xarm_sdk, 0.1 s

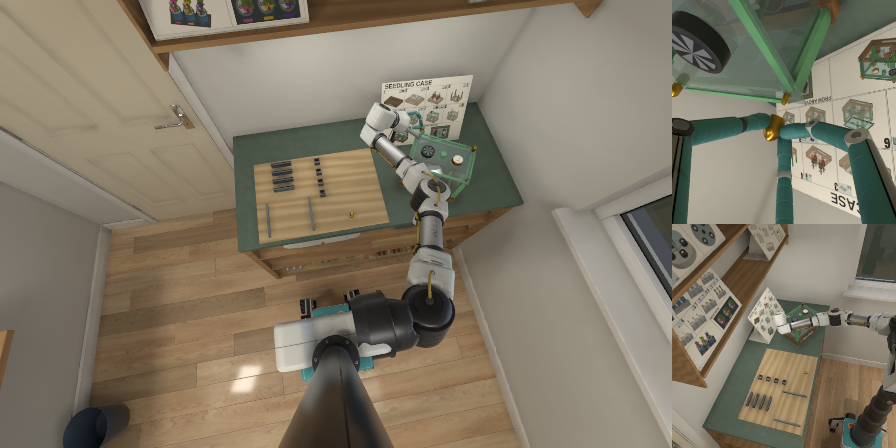R 775 -511 218, 23 -76 -61, 96 26 3, 9, tips 0 -22 197, 0 2 196, -7 5 200. Base. Camera 34 -18 1162, 35 -6 -93, -17 -99 0
arm.set_servo_cartesian([775.4, -511.0, 218.3, 177.3, 52.5, 103.0])
arm.set_gripper_position(43)
arm.move_thumb(0.0, -22.1, 197.5)
arm.move_index(-0.4, 1.7, 196.2)
arm.move_middle(-7.2, 4.9, 199.5)
base.move(0.0, 0.0, 0.0)

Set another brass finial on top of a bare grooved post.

arm.set_servo_cartesian([774.8, -510.6, 208.8, 177.6, 52.4, 103.6])
arm.set_gripper_position(31)
arm.move_thumb(0.0, -9.4, 193.9)
arm.move_index(-11.6, -7.1, 190.1)
arm.move_middle(4.9, -2.5, 194.4)
base.move(0.1, -0.2, 0.0)
